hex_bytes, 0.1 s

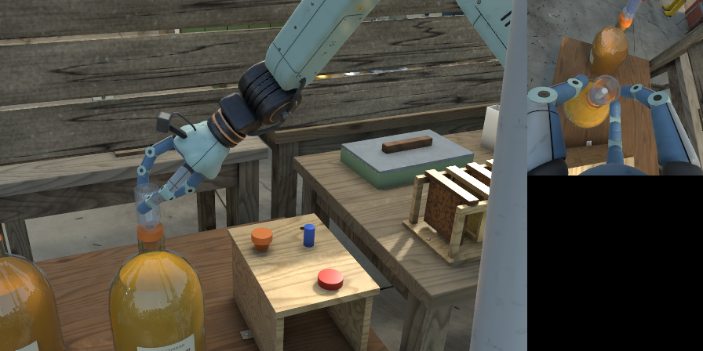R -177 418 787, -75 66 -2, -1 1 100, 41, tips 0 -51 147, 15 9 146, -16 9 147. Base. Camera 1406, 0 44 90, 100 -1 0

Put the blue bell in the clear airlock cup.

84381979D800800800B5F800800800800800800800800800800800800
